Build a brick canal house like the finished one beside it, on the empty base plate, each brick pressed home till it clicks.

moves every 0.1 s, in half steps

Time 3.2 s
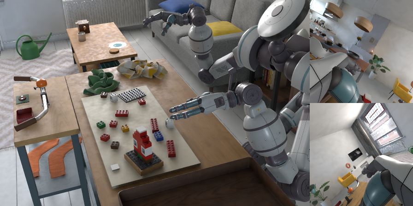C531 R491672728428534440432479570119t521486652i530630654m506630655e574768776 L517686545415539536546522586119t521513652i530370654m506370654e630771523

hold
Ri499500500m500498500
Ri497500500m500476498
Ri494500500m501446482
Ri493500499m502433454
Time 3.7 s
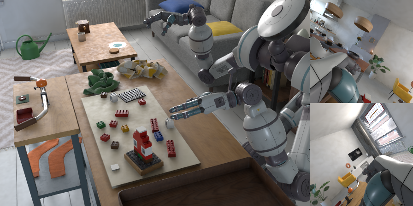C531 R491672728427534440432479570103t521486652i526629653m506590646e574768776 L517686545415539536546522586119t521513652i530370654m506370654e630771523

Rm502450448
Rm502478462
Rm501494484
Rm501498492
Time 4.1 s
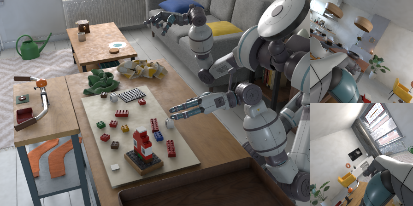C531 R491672728427534440432479570083t521486652i522625654m508555598e574768776 L517686545415539536546522586119t521513652i530370654m506370654e630771523

Ri499499500m500499494
R493500495t500503501i499496500
R482500491t500507501i499493500
R468500482t500510501i500493499
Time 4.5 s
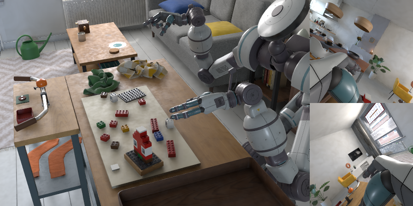C531 R490672728427534440432479570077t522489653i521619656m508554593e573767776 L517686545415539536546522586119t521513652i530370654m506370654e630771523

R453500474t500511501i500493499
R448500470t500510500i500493499
R449500472t500511500i500492500
R461500477t500511500i500490500
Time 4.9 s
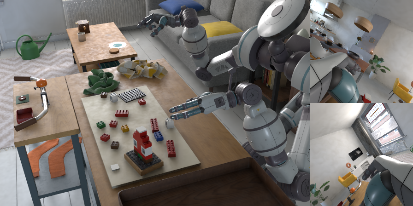C531 R479672722428534440432479570056t522505653i521608655m508554593e570763778 L517686545415539536546522586119t521513652i530370654m506370654e630771523

R472500484t500511500i500489500
R484500490t500511500i500490500
R492500496t500510500i500495500
Rt500499500
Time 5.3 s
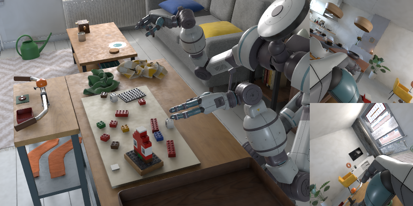C531 R476672720428534440432479570040t522516653i521598655m508554593e568762778 L517686545415539536546522586119t521513652i530370654m506370654e630771523

Rt500508499i501488499m500500498
Rt500499500i500499500m500501500
Rt500504500
Rm500500501
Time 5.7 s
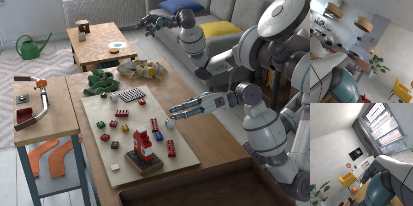C531 R475672720428534440432479570036t522518653i522595655m508555593e568762778 L517686545415539536546522586119t521513652i530370654m506370654e630771523

L500502500
hold
R500502500e510498500 Le508498504
Re513498497 Le512494506
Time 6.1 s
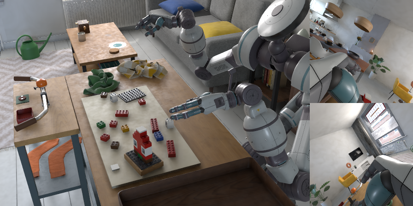C531 R475672720428534440432479570035t522520653i521596655m508554593e568762778 L517686545415539536546522586119t521513652i530370654m506370654e630771524

Re515498496 Le516492507
Re515500493 Le518494509
Re517498492 Le519492511
Re518498491 Le522492511
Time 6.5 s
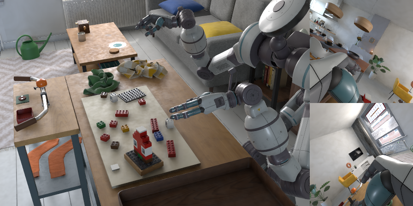C531 R475672720428534440432479570035t522520653i521596655m508554593e571761777 L517686545415539536546522586119t521513652i530370654m506370654e634769525

R500502500e520498489 Le523490512
Re523498487 L500502500e526488513
Re524496486 Le527486514
Re527496486 Le530486515
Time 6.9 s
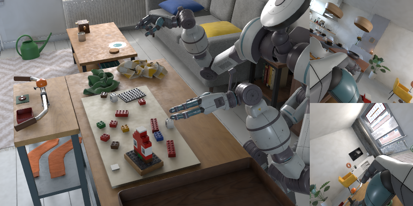C531 R475672720427534440432479570035t522520653i521596655m508554593e576761774 L517686545415539536546522586119t521513652i530370654m506370654e638767528

Re529494485 Le531484516
R500502500e530494483 Le532482518
Re533492484 Le532480518
Re535492482 Le532480518
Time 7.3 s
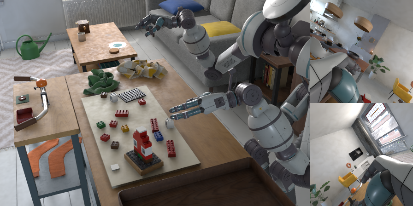C531 R475672720428534440432479570035t522520653i521596655m508554593e582759771 L517687545415539536546522586119t521513652i530370654m506370654e645763531

R500502500e535490482 Le532478518
Re535490480 L500502500e532478518
Re536488481 Le532478518
R500502500e536488481 Le531476519
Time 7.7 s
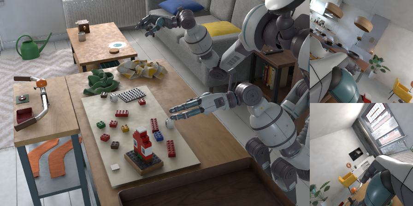C531 R475672720427533440432479570035t522520653i521596655m508554593e588757767 L517687545415539536546522586119t521513652i530370654m506370654e651759534

Re536486481 Le531476519
R500502500e535486480 L500502500e531476519
Re535484480 L500502500e531474519
R500502500e535482480 Le531472519
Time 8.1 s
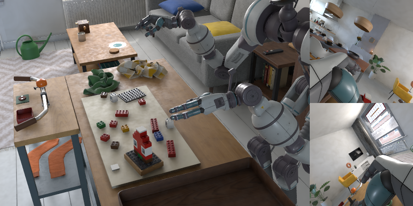C531 R475673720428533440432479570035t522520653i521596655m508554593e596754763 L517687545415539536546522586119t521513652i530370654m506370654e657754538

Re538480480 Le529470520
Re538478480 Le529470520
R500502500502500499500e538478480 Le529468520
Re538476477 Le529466520
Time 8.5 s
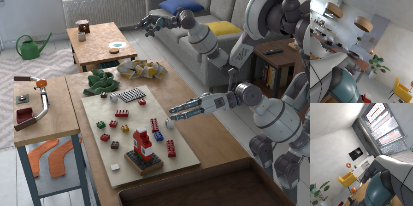C531 R475673720428534440432479570035t522520653i521596655m508554593e603750759 L517687545415539536546522586119t521513652i530370654m506370654e663748541

Re540474476 Le529464520
Re541472477 Le529462520
R503502500e541472477 Le529460520
Re541470477 Le529460520
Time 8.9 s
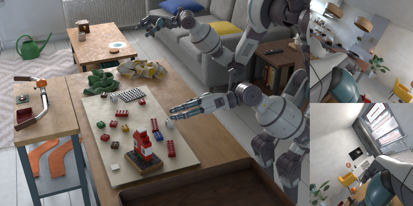C531 R476673720428534440432479570035t522520653i521596655m508554593e611744754 L517687545415539536546522586119t521513652i530370654m506370654e669740545

Re538468477 Le528458521
Re536466478 Le526456520
R500500500e535466480 L500500500e525456518
Re529470482 Le521460516
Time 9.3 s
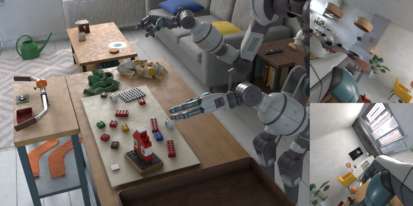C531 R476673720428534440432479570035t522520653i521596655m508554593e618738749 L517687545415539536546522586119t521513652i530370654m506370654e675731549

Re524474486 Le517468515
Re520478486 L500500500e513472513
Re516482487 Le510476510
Re512484490 Le509478508
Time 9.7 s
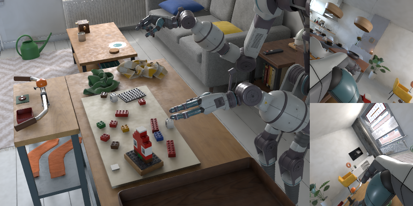C531 R476673720428534440432479570035t522520653i521596655m508554593e623733746 L517687545415539536547522586119t521513652i530370654m506370654e678725552

R500498500e511486494 L500498500e508482507
R500494500e506488495 Le504484505
Re505492496
R500498500 L500496500
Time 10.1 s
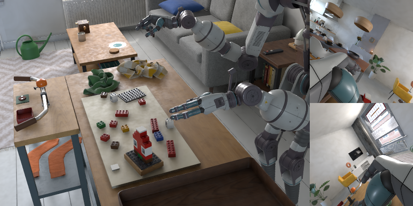C531 R476673720428534440432479570035t522520653i521596655m508554593e624731745 L517687545415539536547522586119t521513652i530370654m506370654e680722553

hold
L500496500
hold
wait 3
B501502501
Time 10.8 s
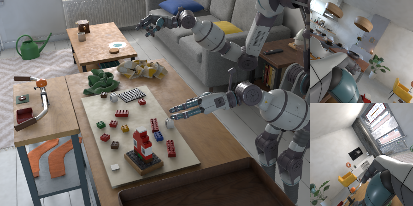C531 R476672720428534440432479570035t522520653i521596655m508554593e624731745 L517687545415539536547522586119t521513652i530370654m506370654e679722553

B505506504
B510512507
B515518510
B518524513
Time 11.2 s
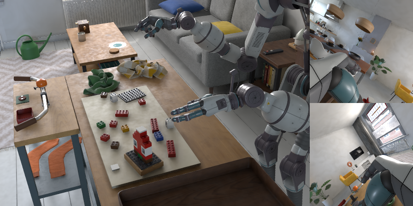C531 R474672713429534439431479569035t522520653i521596655m508554593e622731739 L518686538415539534545522586119t521514652i530370654m506370654e680722548

B522529517
B525533519
B528535521
B529537522
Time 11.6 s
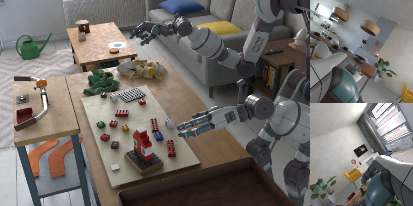C531 R469672686432534435427479565035t522520653i521596655m508554593e616731721 L523686514413539530541522589119t521513652i530370654m506370654e684722533

B530539523
B530540523
B530539522
B529538522
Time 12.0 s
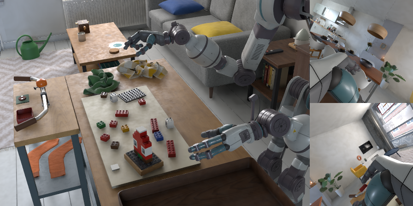C531 R465672653436534431423479561035t522520653i521596655m508554593e609731697 L529686484411539524535522591119t521513652i530370654m506370654e689722514

B527535520
B524531518
B521527516
B517522513
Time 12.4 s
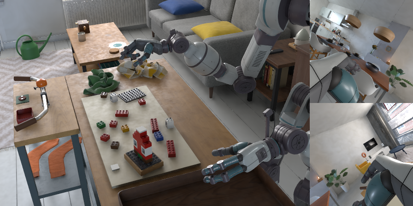C531 R463672625440534428420479557035t522520653i521596655m508554593e605731678 L536687461410539520530522593119t521513652i530370654m506370654e694722499

B513517510
B509511506
hold
hold
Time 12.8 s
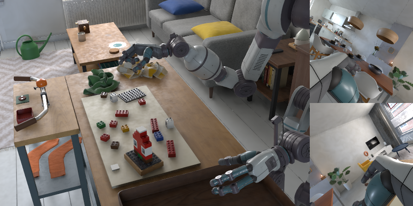C531 R463672615441534427419479555035t522520653i521596655m508554593e603731670 L539687451410539518528522593119t521513652i530370654m506370654e696722493

hold
hold
hold
hold
